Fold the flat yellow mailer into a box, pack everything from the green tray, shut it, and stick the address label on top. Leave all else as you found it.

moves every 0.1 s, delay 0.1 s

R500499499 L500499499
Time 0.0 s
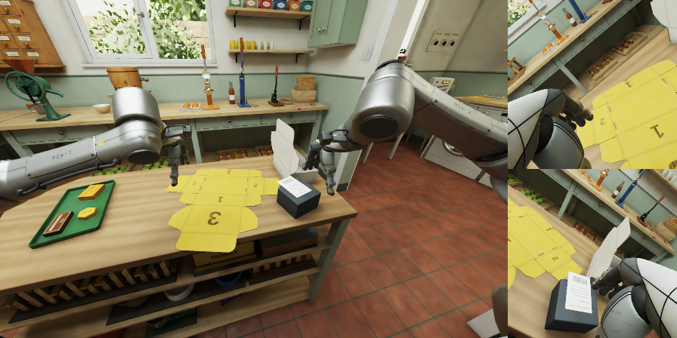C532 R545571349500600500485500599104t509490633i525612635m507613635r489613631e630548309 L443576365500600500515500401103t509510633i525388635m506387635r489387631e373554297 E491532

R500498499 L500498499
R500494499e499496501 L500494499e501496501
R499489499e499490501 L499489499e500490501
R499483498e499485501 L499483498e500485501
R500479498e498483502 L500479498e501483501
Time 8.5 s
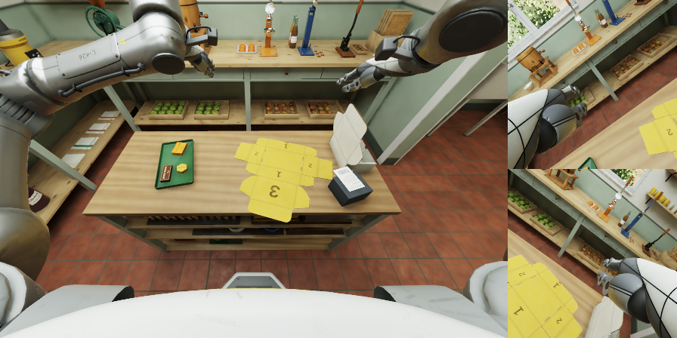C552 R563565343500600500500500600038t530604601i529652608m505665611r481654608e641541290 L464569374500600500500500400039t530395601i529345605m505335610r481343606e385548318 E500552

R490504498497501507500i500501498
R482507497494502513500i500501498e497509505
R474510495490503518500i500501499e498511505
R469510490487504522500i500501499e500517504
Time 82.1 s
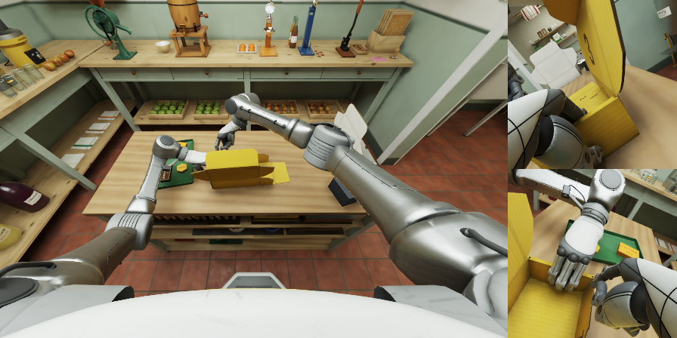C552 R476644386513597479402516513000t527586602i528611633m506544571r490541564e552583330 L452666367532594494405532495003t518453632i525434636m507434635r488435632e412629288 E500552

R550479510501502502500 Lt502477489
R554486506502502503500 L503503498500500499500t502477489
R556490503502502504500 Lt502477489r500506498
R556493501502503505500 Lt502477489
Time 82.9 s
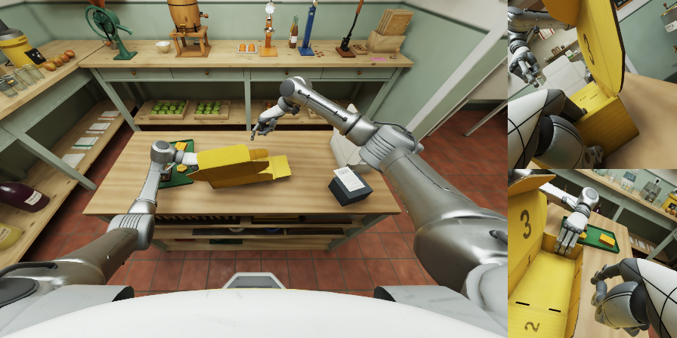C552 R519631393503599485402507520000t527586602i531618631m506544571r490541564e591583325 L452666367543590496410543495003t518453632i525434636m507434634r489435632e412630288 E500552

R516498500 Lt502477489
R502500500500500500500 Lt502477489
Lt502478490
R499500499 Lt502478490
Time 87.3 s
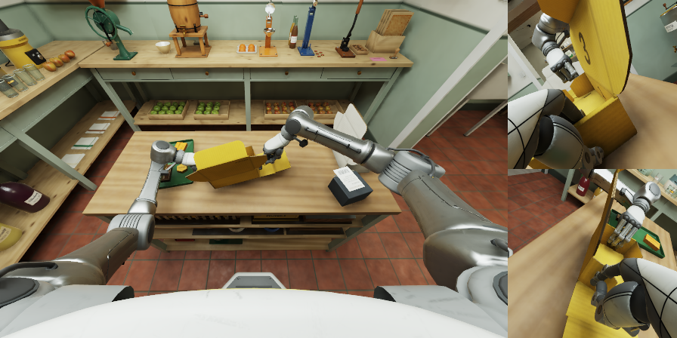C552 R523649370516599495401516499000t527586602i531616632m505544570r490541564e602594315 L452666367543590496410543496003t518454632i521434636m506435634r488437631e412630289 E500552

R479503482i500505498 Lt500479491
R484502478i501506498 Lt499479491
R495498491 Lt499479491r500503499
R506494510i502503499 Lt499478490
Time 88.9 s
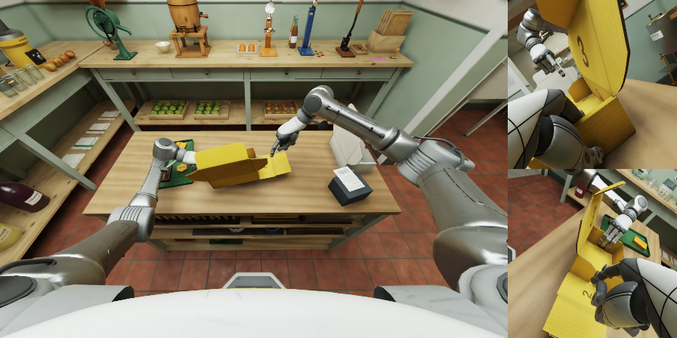C552 R536633374516599495401516499000t527586602i531619631m505544570r490541564e610585314 L451666367542590491410543505003t518454632i520434636m506436634r488438631e412626294 E500552

Lt496480491
Lt496480491i499525489
Lt496480491
Lt496480491r500501500
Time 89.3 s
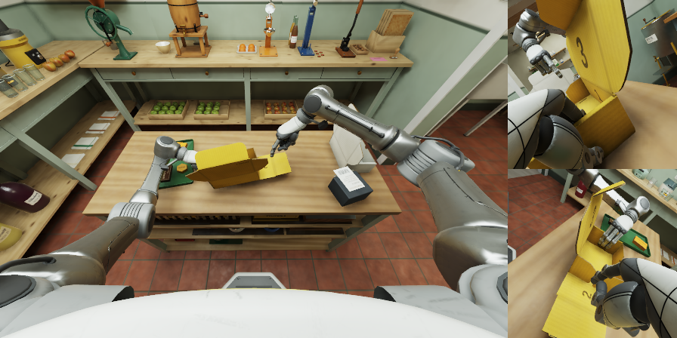C552 R537633374516599495401516499000t527586602i531619631m505544570r490541564e610585315 L452666367542590489410542508003t518454632i521434636m506436633r488438630e412625295 E500552

L500503498t496480491i502526488
R499499499 L500503498500500500500t495480491i503527488
R499499498 Lt495480491i501526488
Lt495480491i498523490r500502499
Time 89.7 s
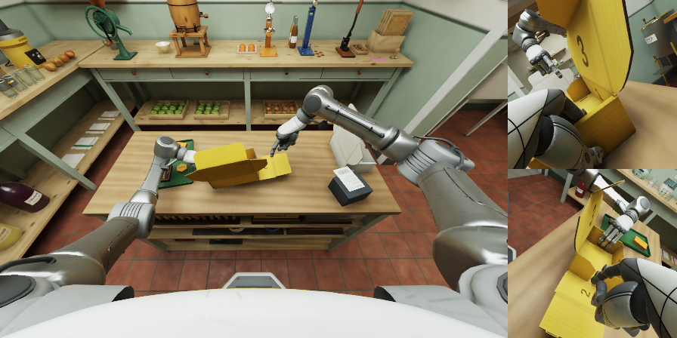C552 R537633374516599495401516499000t527586602i531619631m505544570r490541564e610585315 L452666367542590489410542508003t518454632i524434636m506436633r488438631e412625295 E500552

Lt495480491i502525489
Lt495479491
Rt500499501i500500499 Lt495479491i498522491
Rt496486515i499506496m500500507r500499503 Lt494479491i499523490
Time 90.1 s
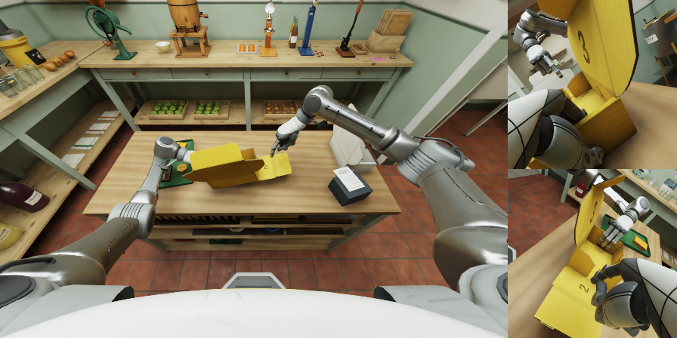C552 R536633374516599495401516499000t527586602i531619631m505544570r490541564e610585315 L452666367542590489410543508003t518454632i524435636m506436633r488438631e412625295 E500552

Rt487443536i497513491m500515535r499503526 Lt494479490
Rt481401525i495520484m500551551r497533553 Lt494479490i495519492
Rt483394498i495514488m501588535r497583548 Lt495476489i493515494
Rt490430482i497511489m501584508r497594520 Lt495475489m500506497
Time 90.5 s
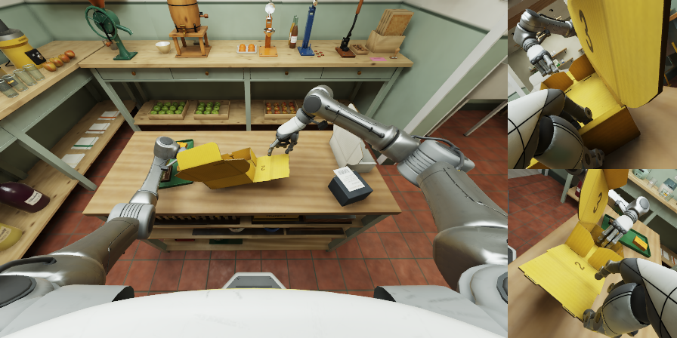C552 R536633374516599495401516499043t516535636i528631622m505557605r489544592e610585315 L452666367542590489410543508003t517457633i529438635m506436633r488436631e412625295 E500552

Rt496465482r502565494 Lt495476489i496517493
Rm500519492r503525490 Lt495476490m500507497
Rm500506497r502511493 Lt495476490
Lt495476490
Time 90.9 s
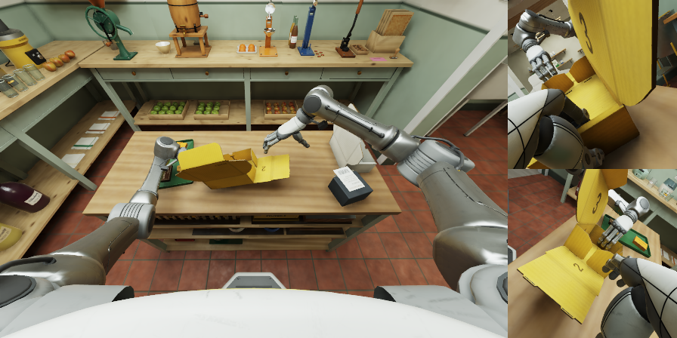C552 R536633374516599495401516499104t506465620i525642612m506641614r488636613e610585315 L452666367542590489410543508004t518456633i525437635m506436633r488435632e412625295 E500552

Rt500498497 Lt495476490i497518493
Lt495476489i497518492
R501500499 Lt495476489
R508503487500507501500 Lt495476489
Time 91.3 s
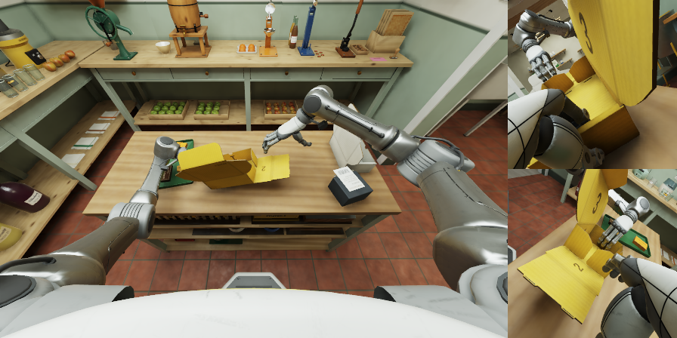C552 R536633374516599495401516499104t506461615i525642611m506643612r488643609e610585315 L452666367542590489410543508004t518456633i526437635m506435633r488435632e412625295 E500552

R517507471500515502500 Lt495476489
R523509461500520502500 Lt495476489
R524509460499521503500 Lt495476489
R522510461499521503500 Lt495476489
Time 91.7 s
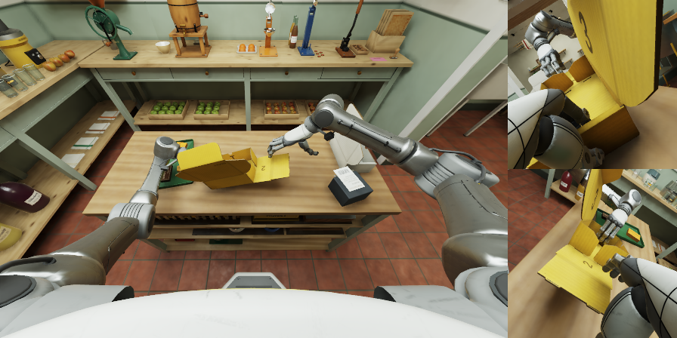C552 R542635364513599493402514517104t506461615i525642611m506643612r488643609e621588304 L452666367542590489410543508003t518456633i526437635m506435633r488435632e412625295 E500552

R522511461499520503500 Lt495476489
R522510460499520502500 Lt495476489
R523510460499520502500 Lt495476489
R521514461499521501500 Lt495477489
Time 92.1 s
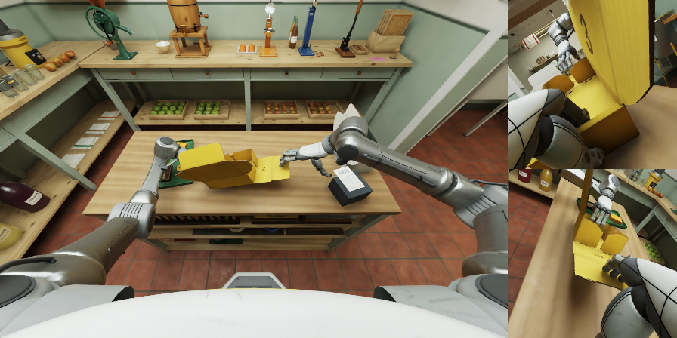C552 R550639350507599489410511542104t506461615i525642611m506643612r488643609e636591284 L452666367542590489410543508003t518456633i526437635m506435633r488435632e412625296 E500552

R518519463499522500500 Lt495477489
R514524464499523499500 Lt495477489r501506498
R511526466500523498500 Lt495477490
R504529477500516498500 Lt495478490i496519492
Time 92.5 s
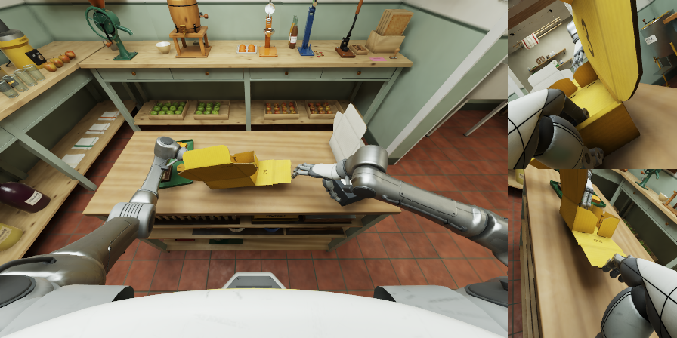C552 R559647332501599487431510571104t506461615i525642611m506643612r488643609e643595263 L452666367542590489410543508003t518455632i526436635m506435634r488435632e412625296 E500552

R497530491500507498500 Lt495477490
R492530501 Lt495477490
R489529504 Lt495477490
R487524509500497500500 Lt495477490i497520492
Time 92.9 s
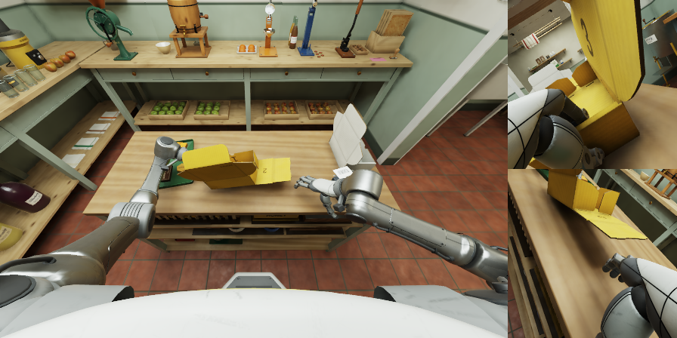C552 R560658327500599487443511581104t506461615i525642611m506643612r488643609e640606255 L452666368542590489410543508003t518455632i525436635m506435634r489435632e412625296 E500552

R484518516500494501500 Lt495477490
R482513521500492501500 Lt495477490
R481511521501491501500 Lt495477490i497519492
R481508522501487501500 Lt495477490
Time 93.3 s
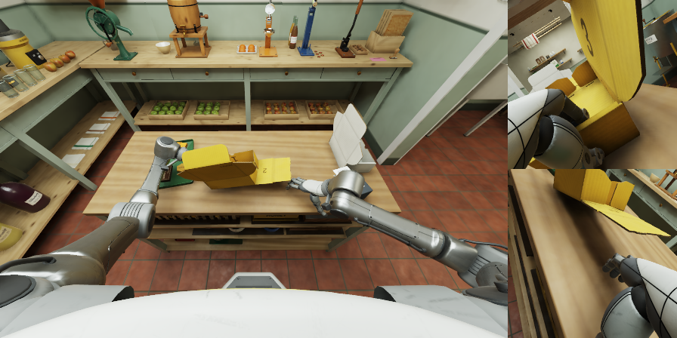C552 R553668333501599486437511577104t506461615i525642611m506643612r488643609e634611261 L452666367542590489410543508003t518456633i526436635m506435634r489435632e412625296 E500552

R481504524501483502500 L500502499500500501500t496477490
R482501525501482502500 L501502499500500505500t496477489
R482500524500482502500 L503501499501501511500t496477489
R488499516500488502500 L504500499501501515500t496477490e501500500
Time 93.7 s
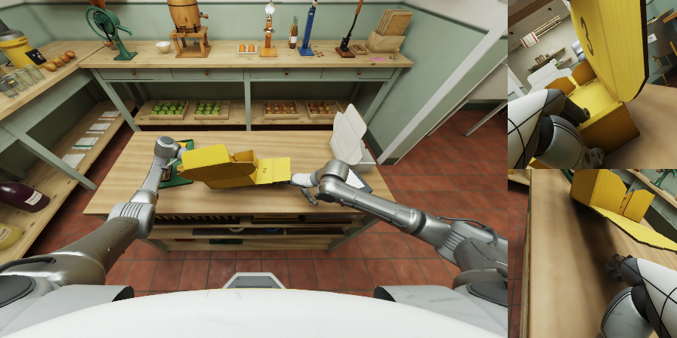C552 R545671343502599487421509560104t506461615i525642611m506643612r488643609e629610276 L452666367540591489409541508003t518456633i527436635m506435634r489435632e412625296 E500552

R495499507 L504500499501501516500t496477490
R499499500 L504499498501501515500t496476489
L504499498501501515500t496475489
L504499499501501515500t497474489i495517493m500505498r500504499
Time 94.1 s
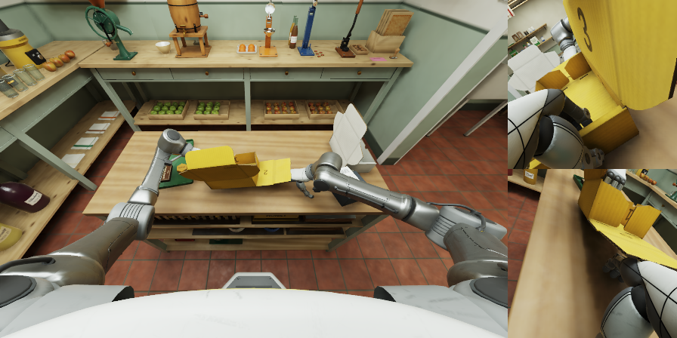C552 R542671347502599487415508551104t506461615i525642611m506643612r488643609e626608282 L453665367519598490403520510004t517457633i527437635m506436633r489436631e411625295 E500552

L503499499501500515500t497478490i496515494r500503499
L502499499501500511500t499490496i499506498m500502499r500501500
Lt500499499i501499500m500499500r500499500
Lt500499499i501499500
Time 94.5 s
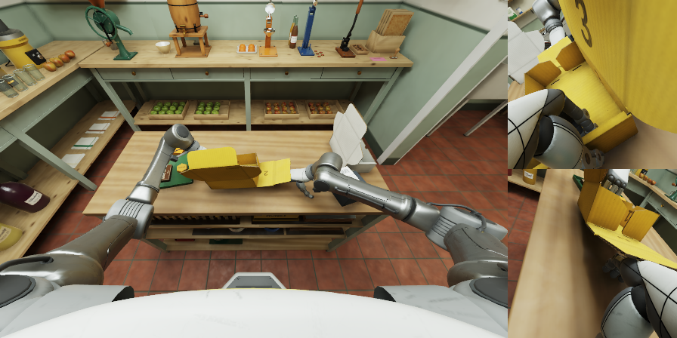C552 R542671347502599487415508552104t506461615i525642611m506643612r488643609e626608282 L453665367500600492401501511005t517459634i526438635m506437633r489437631e411624296 E500552

Lt500499499i501498500m500498500r500498500
Lt500499499r500498500
Lt500501499i500497500m500497500r500497500
Lt499507500i500493500m500493501r500493500
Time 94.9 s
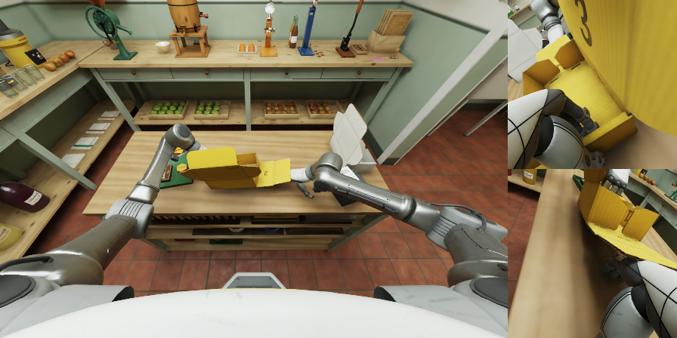C552 R542671347502599487415508552104t506461615i525642611m506643612r488643609e627608281 L453665367499600492401500511009t517460633i527436635m506435633r489435631e411624296 E500552

Lt498513500i499489500m500489502r500491500
Lt497516501i498488500m500487502r500489500
Lt498511501r500492500
hold
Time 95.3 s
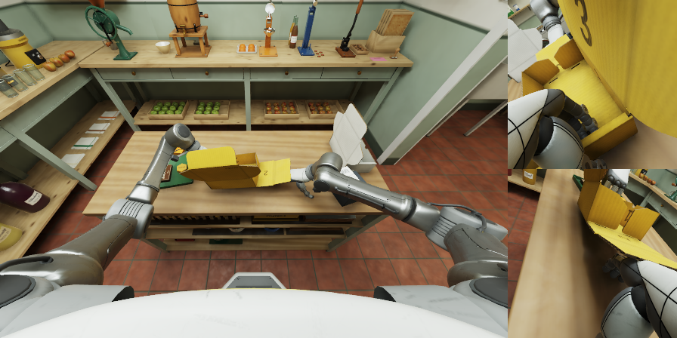C552 R542671347502599487415508552104t506461615i525642611m506643612r488643609e627608281 L453665367499600492401500511031t515472633i526425635m506424634r489426631e411624296 E500552

Lt500501500i500500501m500499500
L503499498500500501500t500503500i500497501m500497501r500496500
L506498496500500503500t499506500i500494500m500493500r500493500
L508497496500501505500t498509500i500491500m500490500r500490500
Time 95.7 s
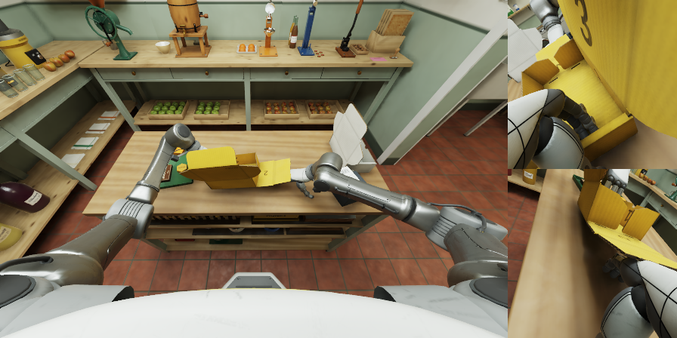C552 R542671347502599487415508552104t506461615i525642611m506643612r488643609e627608281 L454665367499600492401500511041t514478634i525421636m507419635r489420631e411624296 E500552

L508497496501501505500t498510500i500490500m500490500r500490500
L508497496501500505500m500490501
L508498496500500505500m500491501
L508498496500501504500i499497500m500492501
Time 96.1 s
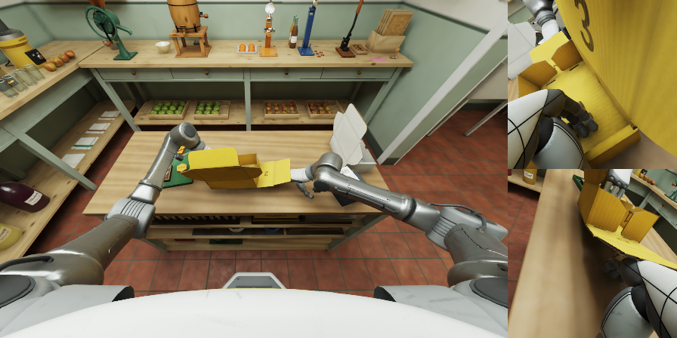C552 R542671347502599487415508552104t506461615i525642611m506643612r488643609e627608281 L457664366491599493401492511062t512488634i525410636m506410635r488409631e412624297 E500552

L508498496500501504500i500499500m500492501
L507503496
L506510497500500502500m500493500
L505514498
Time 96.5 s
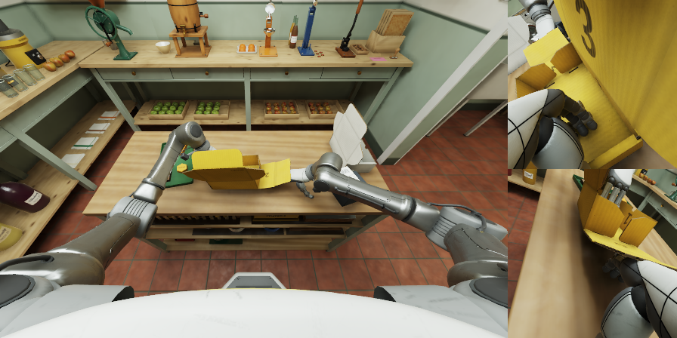C552 R542671347502599487415508552104t506461615i525642611m506643612r488643609e627608281 L460664364486599493402487512065t512490634i525408636m506408635r488408631e413624297 E500552

L505516498m501491501
L504513499m501490502
hold
Rm501501499 Li499495500m500487503
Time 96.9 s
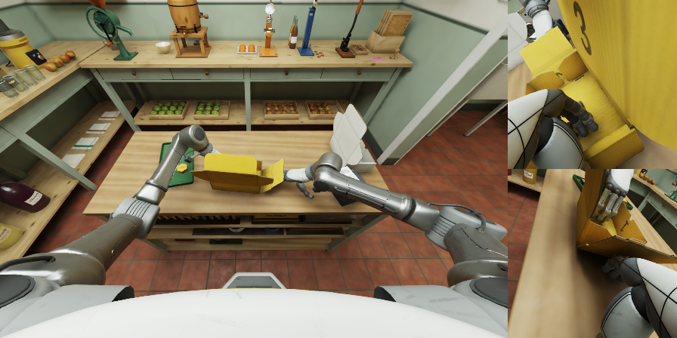C552 R542671347502599487415508552104t506461615i525642611m506642613r488643609e626608282 L462667365486599493402487512062t512490634i526412635m506411634r488408631e414625298 E500552

Lm500486503
R500499500501499500500t500500501i500499502m501499501r500499501 Li499493500m500485503
R498496504503495505500i500498502m500498501r500496504 Li499493500m500484503
R496491509505492511500t499504503r500494506 Li499494500m500483503
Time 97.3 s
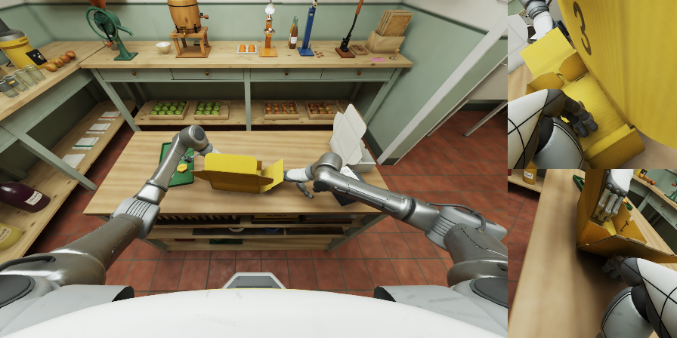C552 R542671348502599488415508552104t506461615i525642612m506642613r488643609e627608282 L462667365487599493401488512062t512490634i525411635m507411634r488408631e414625298 E500552

R495488511504491509500t499510506i500494503m500497501 Lm500482503
R494487509502492503500t498516510i500492505m500496502 Lm500481503
R492487508500493499500t498518510i500489507m500493504r500497503 Lm500480503
R491486507499494498500t498521509i499487508m500491505r500495504 Li499498501m499478503
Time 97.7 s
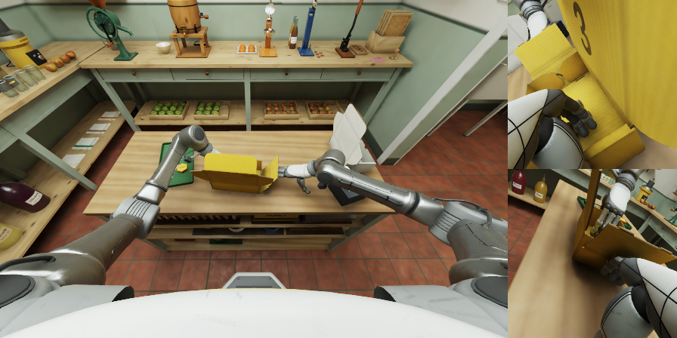C552 R540667352493599492409496541104t507470622i525636616m506638615r488637615e627605285 L462667365488599493401488512065t512490634i525407635m507411634r488408631e414625298 E500552

R490486508499493498500t497516506m500493505r500495504 Lm499478503
R489486509499491499500t497514505i500492505m500495504r500495504 L500510498i500499501m499477503
R488487510499488499500t496508502m500497502
R486487511499486499500t496508502i500495503m500497502r500497503 Li501500500m499479502
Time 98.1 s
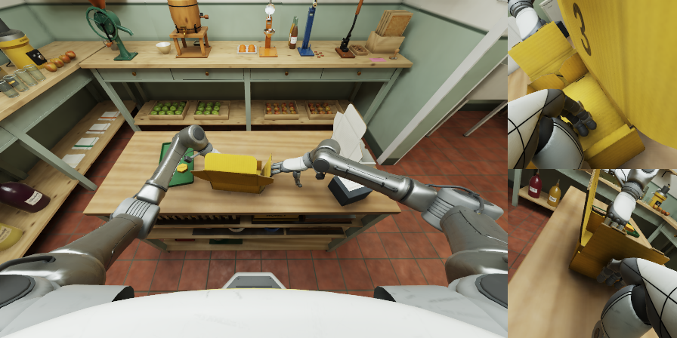C552 R536661355496600491405499531104t509490632i524623624m506628622r489631619e624601293 L462667365488599494401489512066t512490634i524406636m507408634r488408631e414625298 E500552

R486483510499488499500t496505501i500496502m501498502r500497502
R488477507500492499500t497514501i500486508m501488508r500494504 Li500502500
R490474505500495500500t498515499i500488507m500490507r500492506 Lm498487503
R492473503500496500500t498514499i500490505m500492505r500491506 Li500502500m498491504
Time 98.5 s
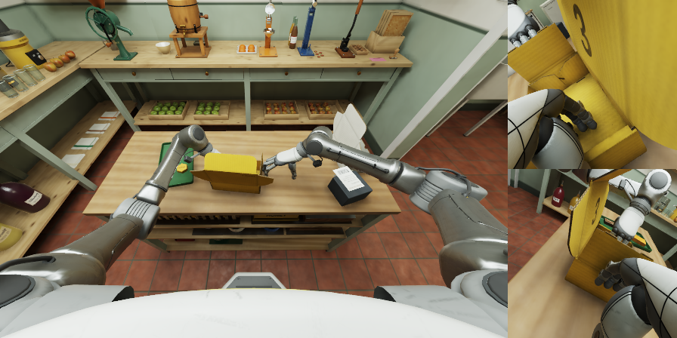C552 R531654359499599490401501515103t510500635i524616628m507621626r489627623e619596302 L462667365489599494401490512071t512490634i525407636m507399634r488408631e414625297 E500552

R488476503t497507499i500492504m500492505r500491505 Lm498494504
R482482503500499500500t497507501i500492504m500493504r500490504 Lm498496503
R477490503t497509502i500491504m500493504r500490503 Lm498497503
R475495503t498485499i501500500m500495501r500488502 Lm498498503
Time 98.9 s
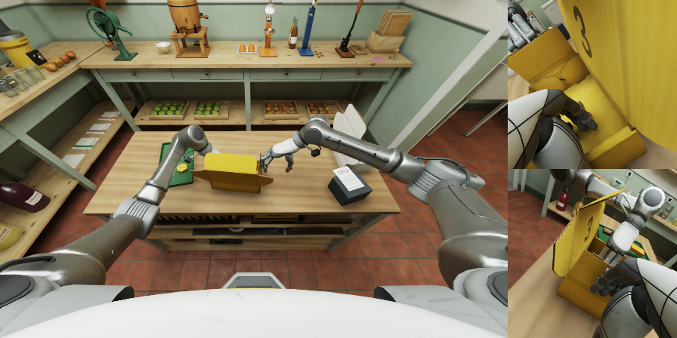C552 R526645360500599490401501511075t512514635i524603636m506607634r489616630e616592307 L462666365489599494401490512070t512490634i525408636m507399636r488408631e414625298 E500552

R473501503t497482498i501504498m500499500r500493501 Lm498500503
R472505503i500508498m500500499r500499500 Lm498501503
R475509503t500496498i500502499m500499499r500500499 Lm498502503
R479514502t500502500i500498500m500498500r500497499 Lm498503503
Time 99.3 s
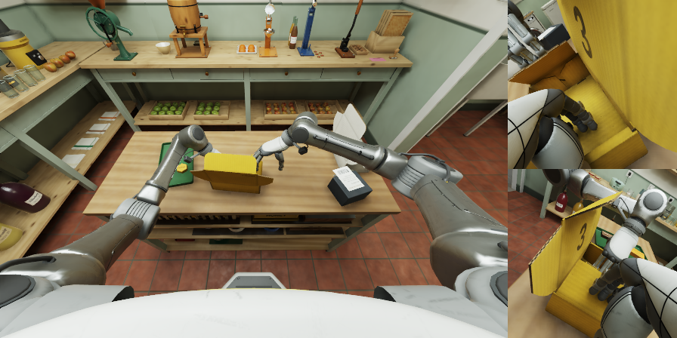C552 R516644361500599489401501511083t511502635i525601636m506601636r489603632e608594312 L462666365490599494401490513069t512490634i525408636m507400636r488408631e414625298 E500552

R484518501t501504500m500495501 Lm498504503
R487519501t501505500i500495500m500497501r500494500 Lm498505502
R491518501m500496501r500494500 Lm498506502
R494517501t501504500i500496500m500496500r500494500 Li500499500m498501502
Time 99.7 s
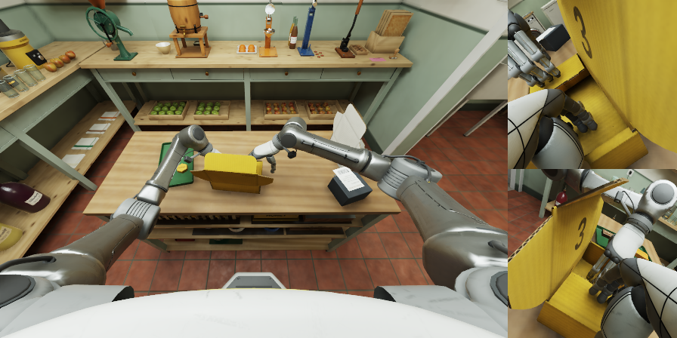C552 R508651362499599489401500511078t511503634i525600636m506595635r489599631e602598314 L463666365490599494401491513069t512490634i525408636m507401636r488408631e414625298 E500552

R497516500500500500500t501504500i500494500m500495500r500494500 Li500500499m499504500
R499514500t501505500m500495500r500495500 Lm500505500
R501513499t501507500i500493500m500495500r500495500
R503512499t501505500m500501500r500494500
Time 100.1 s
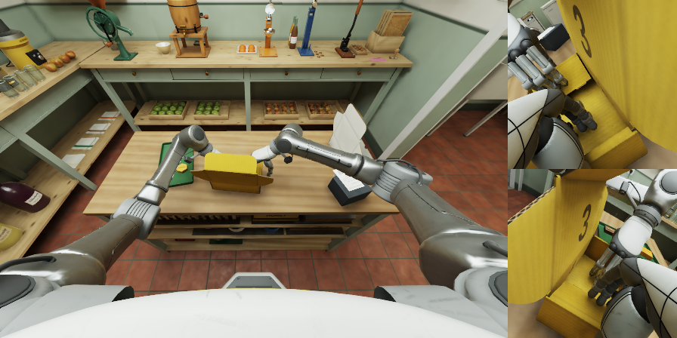C552 R506657362499599489401500511068t512508634i525594636m506590635r489593631e600601313 L463667365489599494401490513069t512490634i525408635m507400634r488408631e414625298 E500552

R500510500t501506500i500493500m500502500 Lm499506502
R495508502r500495500
R495507502t501507500i500501500r500500501 Lt500501500
R498506501t501504500r500501500
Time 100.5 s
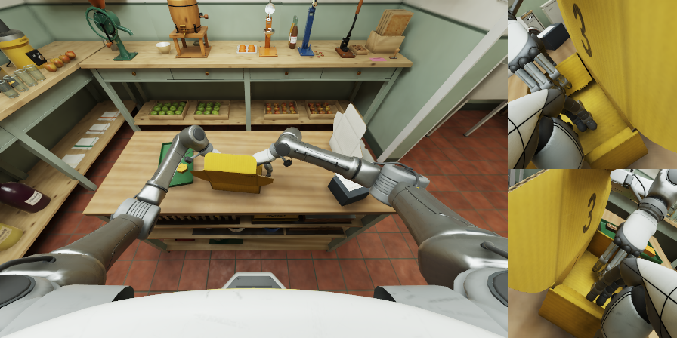C552 R506661362499599489401500511056t513515634i525586636m506590635r489586631e598603312 L463667365489599494401490513069t512490634i525408635m507400633r488408631e414625297 E500552

R501506500t501504500r500502500
R503505499t500503500 Lt500496500i500502500m499503502
R505504499t500503500 Lt501485499i500508500m499506502
R505503499t500503500 Lt501476497i499514499m499509502r500503500
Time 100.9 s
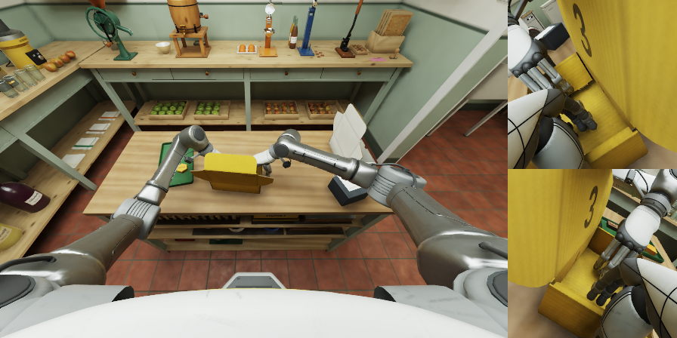C552 R506664362499599490401500510053t514521634i525589636m506591635r489587631e598604311 L463667365489599494401490513069t512490634i525409635m507400633r488408631e414625297 E500552

R505503499t500503500 Lt501481497m499509502
R506503499 Lt501485498m499512502r500503500
R505502499t500502500 Lt500491499i500499501m499511502r500505500
Rt500502500 Lt500495500i501496501m499510502
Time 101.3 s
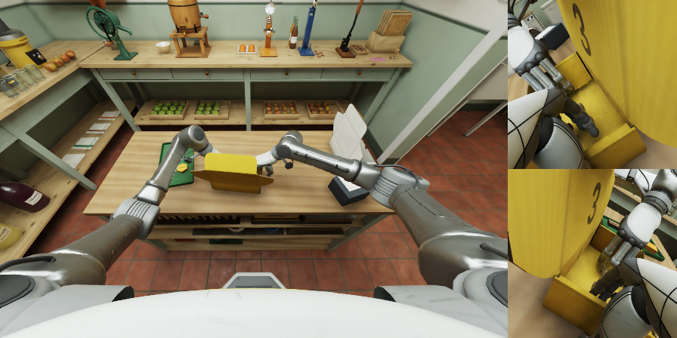C552 R509665362499599490401500510050t514524634i525589636m506591635r489588631e600604310 L463667365489599494401490513057t513484634i524422634m507397633r489411631e415625297 E500552

Rt500502500r500500501 Lt500497500i501495501
Rt500502500 Lt500498500i501496500m499509502
Rt500502500 Lt500498500i500497500m499508503
Rt500502500i500500499 Lt500499500i500498500
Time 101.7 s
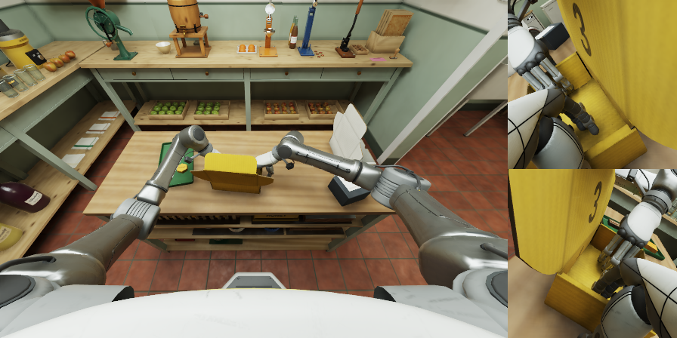C552 R509665362499599490401500511048t514526634i525590636m506591635r489589632e600604310 L463667365489599494401490513061t513485634i525418635m507398633r489415631e414625297 E500552

Rt500502500i500500499r500499499 Li500498500
Rt500502500i500499500 Lt500499500
Ri500500501
Rt500502500r500499500 Lt500499500m499506502
hold
Ri500501500
Rt500501500r500499500
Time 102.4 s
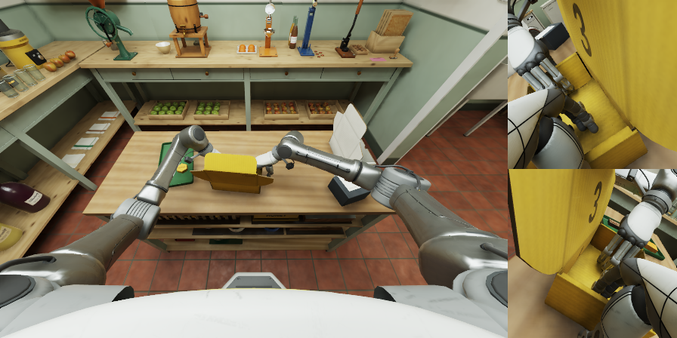C552 R509665362499599490401500510045t515530634i525591636m506591635r489590631e600604310 L463667365489599494401490513064t512488634i525414635m507399633r489415631e414625297 E500552

Rt500501500
Rt500501500 Lt500499500
Rt500501500
Rt500501500
Rt500501500
Rt500501500
hold
Rt500499500i500499500m500499500
Rt500510497i499493499m500496499r500498500
Rt502521493i499486499m500492499r500496500
Rt503529488i499482497m500490498r500495500
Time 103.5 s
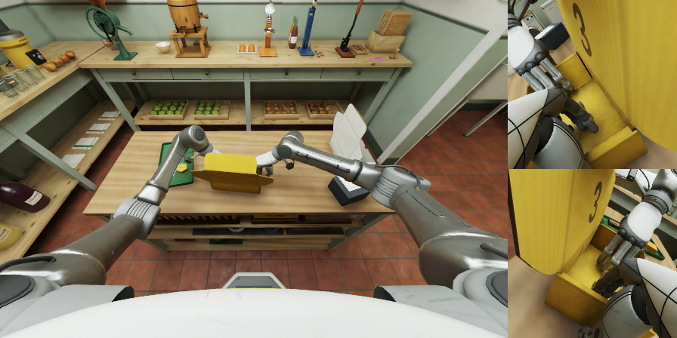C552 R509665362499599490401500510041t516533634i525590636m506591635r489589631e600604310 L463667365489599494401490513064t512488634i525414635m507399633r489415631e414625297 E500552

Rt501520491i499485498r500495500
Rt501519492i499485497m500492499r500495500
Rt501519492r500495499
Rt501519491i499485497m500493499
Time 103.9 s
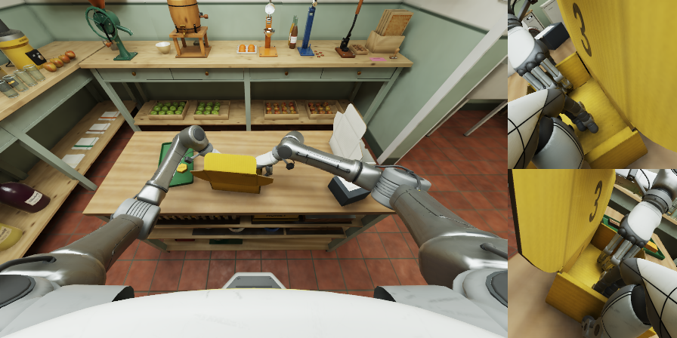C552 R509665362499599490401500511021t518546630i524582635m506583634r489583631e600604310 L463667365489599494401490513065t512488634i525414635m507400633r489415631e414625297 E500552

Rt501521491i499485497m500492499r500496499
Rt501521490i499485497r500497500
Rt501521490
Rt501522490i499486497m500494499r500497500
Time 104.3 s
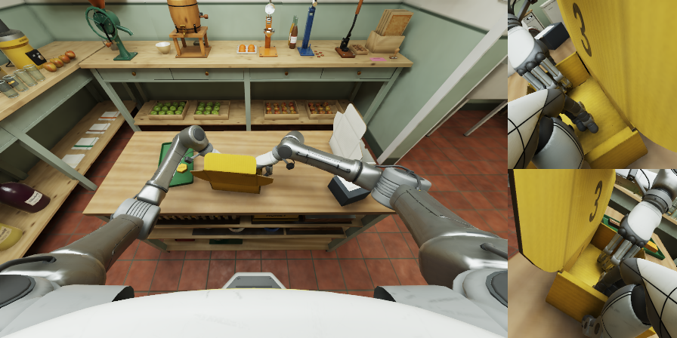C552 R510665362499599490401500510016t518547630i524579635m507580634r489580630e600604310 L463667365489599494401490513065t512488634i525414635m507400633r489415631e414625297 E500552

Rt501521490r500496500
Rt501520491i499487497m500494499
Rt500520491i499487497r500497500
Rt500520491m500495499r500497500
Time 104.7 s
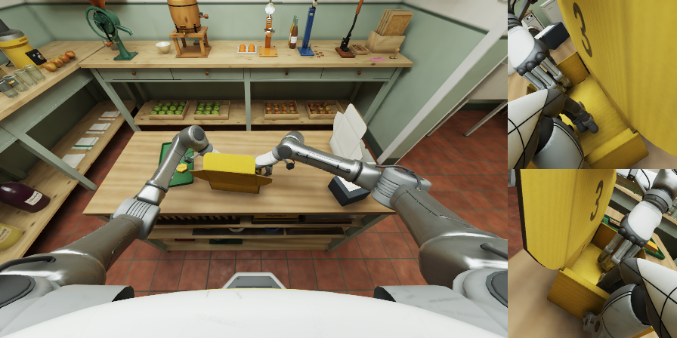C552 R510665362499599490401500510009t519551630i524575634m507576634r489576631e600604310 L462667365489599494401489512065t512490634i525414635m507402632r489415631e414625297 E500552

Rt500520490i499488497r500496500
Rt500520490i499488497m500495499
Rt500520490r500497500
Rt500520490r500497499
Rt500521489r500497499
Rt500522489m499496499r500497499
Rt500522489i499488497
Rt499522489
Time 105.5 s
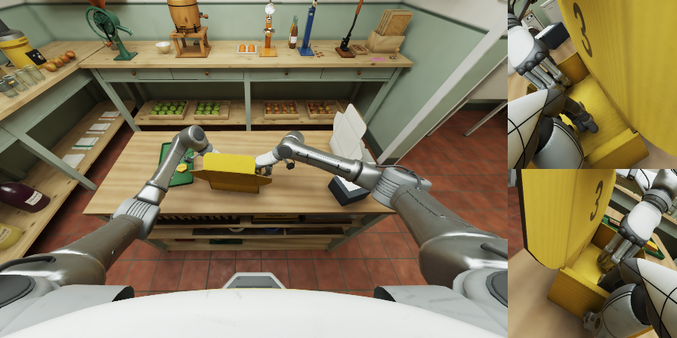C552 R510665362499599490401500510004t519552631i524572634m506573634r489573631e600604310 L462667365489599494401490512066t512490634i525414635m507402632r489415631e414625297 E500552

Rt499522489
Rt499522488
Rt499522488
Rt499522488
R498500499501500503500t499522488
R499502499502501511500t499522488
R500503499503503517500t498522488
R501504499504503520500t498521488
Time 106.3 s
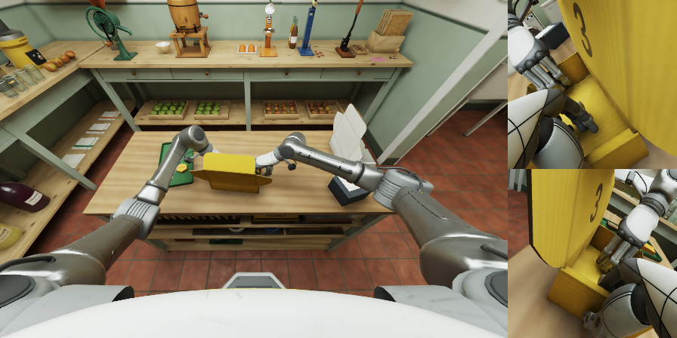C552 R510665362493599491401494511004t519552631i524572635m506573634r489573631e602606308 L462667365489599494401490512066t512490634i525414635m507402632r489415631e414625297 E500552

R501505499504502521500t498521488r500496499
R500505499504502521500t497520489m500495498
R499506499503502518500t497518491
R498508499502501511500t497519491
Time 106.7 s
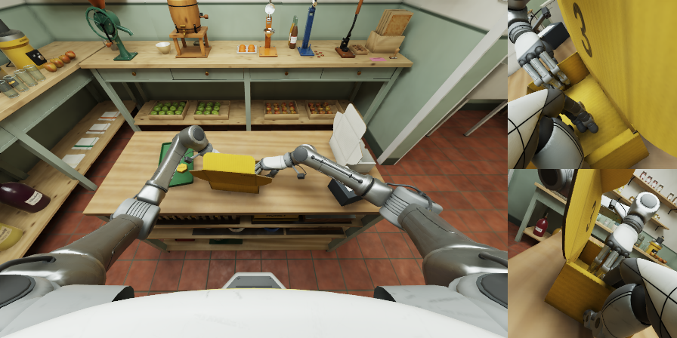C552 R510666362464593497407465513003t519553630i524573635m506573634r489574631e606614298 L462667365489599494401490512066t512490634i525414635m507402632r489415631e414625297 E500552

R498511499t497519491
R498514499t496519491m500496498
R498517499t502521490i499485497m500494498
R497520499t502520490m500494498e493509497
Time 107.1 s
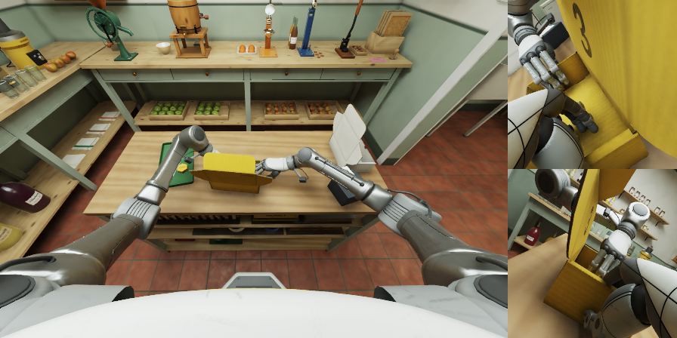C552 R510667363458591498410458513004t519553630i524575634m506573634r489574631e606616296 L462667366489599494401489512066t512490634i525414635m507402633r489415631e414625298 E500552

R497521499t501520490
R497521499t501519491
R497516499t501519491r500495499
R497506499t501518491
